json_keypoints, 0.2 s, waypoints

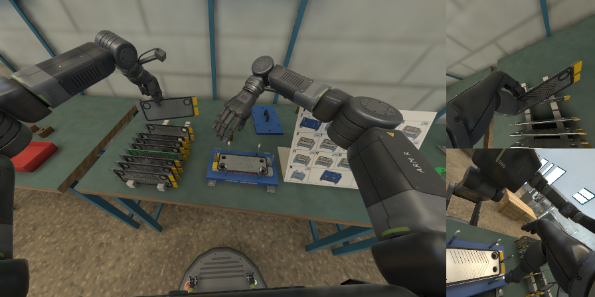R 470 -56 193, -18 30 -94, -77 55 33, 96, tips 15 -18 120, 21 107 124, 4 111 122, -12 112 119, -28 109 99. L 641 229 215, -10 -10 -99, -99 -11 12, 0, tips 15 -39 124, 24 -52 126, 5 -52 125, -10 -43 56, -22 -42 51. Base. Head -3 46. Camera 92 -3 539, 67 -3 -75, -5 -100 0
{"right": {"points": [491.7, -92.3, 305.1, 514.4, -87.7, 173.9, 425.0, -24.3, 211.9], "thumb": [15.2, -17.6, 120.2], "index": [20.9, 107.2, 123.6], "middle": [4.1, 111.3, 122.4], "ring": [-12.4, 111.8, 118.6], "little": [-28.4, 109.4, 98.7]}, "left": {"points": [653.4, 241.8, 333.5, 631.0, 228.2, 215.9, 650.8, 230.5, 213.6], "thumb": [14.8, -38.5, 124.0], "index": [23.8, -52.3, 125.6], "middle": [5.4, -52.0, 125.1], "ring": [-9.7, -42.7, 56.0], "little": [-22.0, -41.6, 50.7]}, "base": [0.0, 0.0, 0.000], "head": [-0.047, 0.804]}

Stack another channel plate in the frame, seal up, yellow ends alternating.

{"right": {"points": [496.8, -92.2, 319.6, 511.1, -75.6, 188.1, 442.9, 1.4, 241.6], "thumb": [15.1, -16.8, 120.0], "index": [21.1, 111.0, 121.1], "middle": [3.7, 111.1, 122.1], "ring": [-13.2, 111.4, 119.2]}, "left": {"points": [626.8, 229.4, 337.1, 596.6, 199.1, 224.5, 614.8, 206.2, 219.5], "thumb": [17.1, -59.0, 115.9], "index": [21.2, -42.1, 121.3], "middle": [5.1, -43.2, 120.4], "ring": [-9.8, -43.2, 55.7], "little": [-21.7, -41.6, 50.6]}, "base": [-0.1, 0.2, 0.000]}
